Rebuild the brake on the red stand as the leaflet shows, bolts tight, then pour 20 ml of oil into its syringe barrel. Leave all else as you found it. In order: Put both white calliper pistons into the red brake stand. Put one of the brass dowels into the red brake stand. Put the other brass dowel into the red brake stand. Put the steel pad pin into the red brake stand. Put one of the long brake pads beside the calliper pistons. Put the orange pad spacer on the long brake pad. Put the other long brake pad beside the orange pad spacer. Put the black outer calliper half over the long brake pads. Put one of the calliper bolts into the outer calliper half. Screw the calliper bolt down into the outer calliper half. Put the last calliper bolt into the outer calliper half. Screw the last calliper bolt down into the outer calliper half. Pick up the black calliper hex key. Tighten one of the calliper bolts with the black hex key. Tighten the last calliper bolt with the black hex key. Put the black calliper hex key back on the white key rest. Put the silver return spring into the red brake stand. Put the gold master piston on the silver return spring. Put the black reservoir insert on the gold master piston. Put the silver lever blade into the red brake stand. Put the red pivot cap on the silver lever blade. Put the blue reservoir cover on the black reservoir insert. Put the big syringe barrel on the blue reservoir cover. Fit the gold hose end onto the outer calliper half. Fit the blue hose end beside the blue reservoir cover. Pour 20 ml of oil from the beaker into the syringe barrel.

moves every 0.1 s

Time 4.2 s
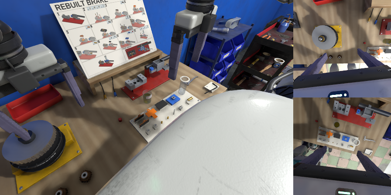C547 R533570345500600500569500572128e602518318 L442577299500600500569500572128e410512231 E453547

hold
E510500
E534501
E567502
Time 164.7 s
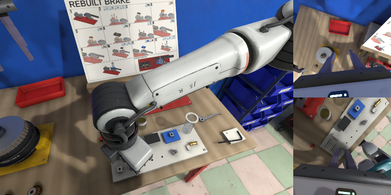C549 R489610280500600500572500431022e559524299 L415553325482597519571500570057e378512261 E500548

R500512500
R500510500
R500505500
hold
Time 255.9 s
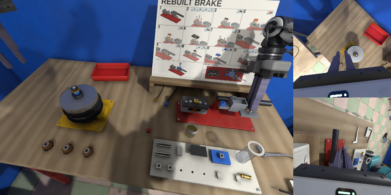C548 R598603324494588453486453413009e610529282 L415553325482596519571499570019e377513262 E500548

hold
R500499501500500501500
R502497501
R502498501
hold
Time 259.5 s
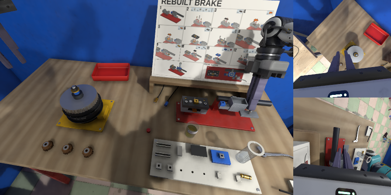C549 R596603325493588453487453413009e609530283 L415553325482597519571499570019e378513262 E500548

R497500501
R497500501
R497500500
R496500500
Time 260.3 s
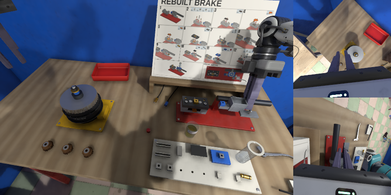C548 R594603325493588453486453413009e608530283 L415553325482596519571499570019e377513262 E500548

hold
hold
R500500500
hold
hold
hold
R500500500
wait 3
R500500500500500500510
R500500500500500500505
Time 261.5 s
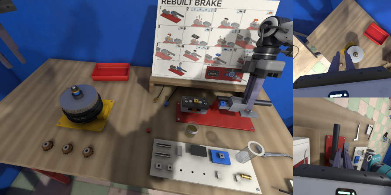C549 R594603325493588453487453413009e608530283 L415553325482597519571499570019e378513262 E500548

hold
hold
hold
hold
R500498500
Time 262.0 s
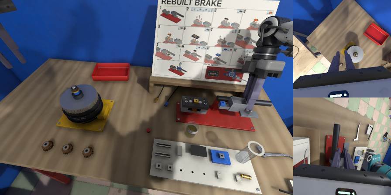C549 R594603325493588453487453413014e608530283 L415553325482597519571499570019e378513262 E500548

R500492501
R501485503
R503480503
R505480502
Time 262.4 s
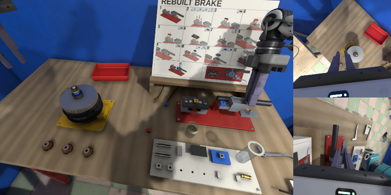C549 R595597326493588454487453413014e608528283 L415553325482597519571499570019e378513262 E500548

R504487501
hold
hold
R499499500500500500510
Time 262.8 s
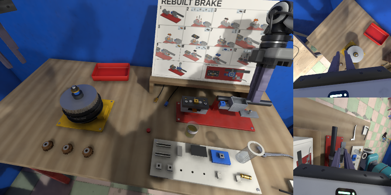C549 R596594326493588454487453413014e608527283 L415553325482597519571499570019e378513262 E500548

R496490499502499501500
R491480498505497501500
R479477496511494501500
R467480493516491501500
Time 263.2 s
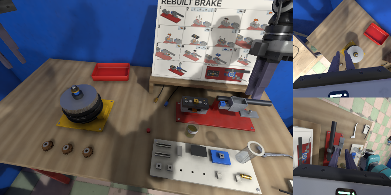C549 R589586325495593464493464407024e612522279 L415553325482597519571499570019e378513262 E500548

R459483490520489501500
R451488489522487500500e517486476
R447493489522486500500
R454498490516489500500
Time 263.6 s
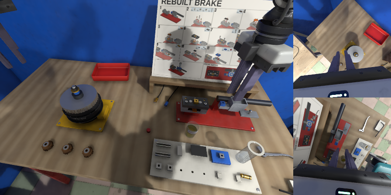C548 R568582321500600495512495401024e619516269 L415553325482597519571499570019e378513262 E500548

R467501492509494500500
R483501496
R494500499
R499500500
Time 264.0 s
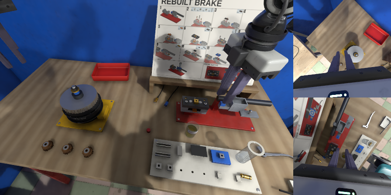C549 R561582319500600500515500401024e618515270 L415553325482597519571499570019e378513262 E500548

hold
B500500499
B500500490
B500500475
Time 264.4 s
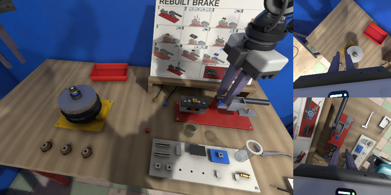C548 R562582319500600500515500401024e618515271 L415553325482597519571499570019e377513261 E500548

B500500459
R502501500 L502500501 B500500447
B500500438
R501500499 B500500433
